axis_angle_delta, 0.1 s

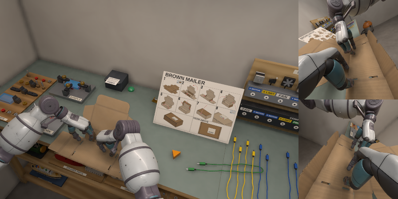R 765 -23 22, 0 0 -100, 17 99 0, 12, tips 21 34 152, 24 79 153, 9 54 91. L 782 120 33, 4 -10 -99, -35 93 -11, 23, tips 22 -28 154, 22 -88 155, 9 -54 93. Base. Camera 195 -451 1009, 69 26 -68, 38 -92 3

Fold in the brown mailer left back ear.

right position: -0.1 -0.1 -1.6; rotation: -0.35 0.94 0.02 0.4; gripper: 2.2; thumb: 0.0 -0.6 0.1; index: -0.1 0.8 0.2; middle: 0.0 0.0 -0.1
left position: 0.2 0.1 -0.2; rotation: -0.24 0.42 0.88 0.3; gripper: 2.3; thumb: 0.0 -0.1 0.0; index: -0.1 -0.1 0.0; middle: 0.0 0.0 -0.1
base: 0.0 0.0 0.0
